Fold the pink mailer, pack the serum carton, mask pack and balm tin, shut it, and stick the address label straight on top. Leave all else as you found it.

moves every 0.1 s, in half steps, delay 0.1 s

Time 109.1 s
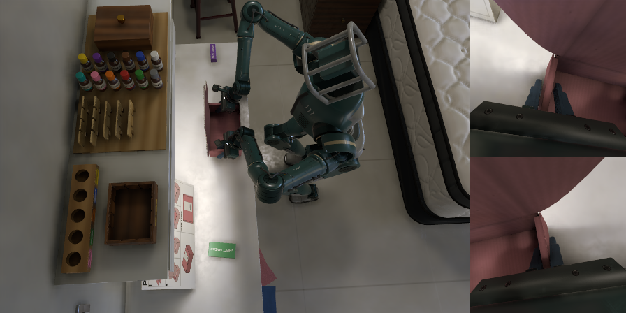C570 R483872447449586498495499600009e520788513 L487872392450587497494500600025e534789329

R503506500500498497515
R501500499
R503484500499500499508 L503496500500500500503
R517454499 L518464501e514472496
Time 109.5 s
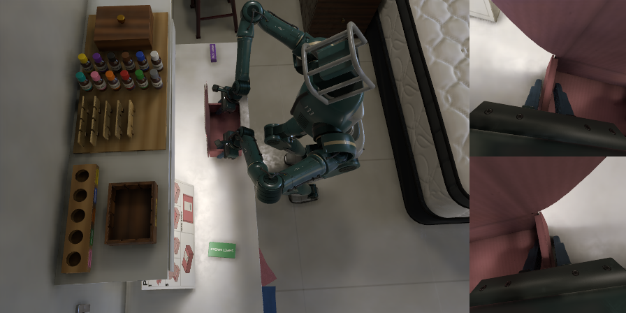C570 R483872447450587497494500600027e520788513 L487872392450587497494500600025e534789329

R534428501500500500505 L534430501500500500506e529452489
R541418505500500497500 L542416492500500497500e541450475
R539424511501500490508 L541424478499500489509e548460465
R532436518502500480500 L537438453500500479500e558476448
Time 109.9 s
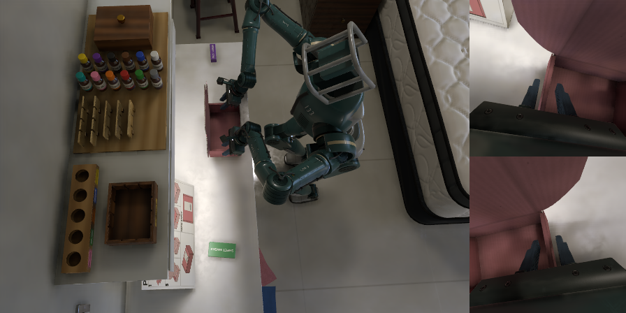C570 R490857448452588497494500600037e526781517 L494858391451587497494500600037e539782327

R528446523501500472510 L533450428500500470510e568494434
R522452526503500464500 L533456411503500464500e570508431
R521456527502500462510 L531456406502500462510
R521458527502500462500 L531458406502500462500
